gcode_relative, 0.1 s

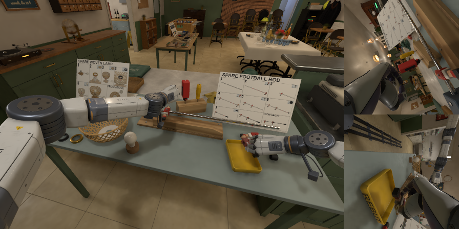R 560 -332 88, 68 11 -73, -15 99 1, 12, tips 16 27 124, 16 65 125, 7 45 63, -10 42 56, -22 41 52. L 794 48 215, 90 29 -31, -32 95 -5, 0, tips 17 -35 106, 19 -54 108, 7 -44 66, -10 -42 59, -22 -41 53. Base. Head 2 38. Camera 136 3 596, 79 3 -62, 4 -100 0

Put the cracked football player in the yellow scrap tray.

T1 G91 G1 X0.6 Y3.1 Z-5.6 A0.0 B0.0 C0.0 S0.0
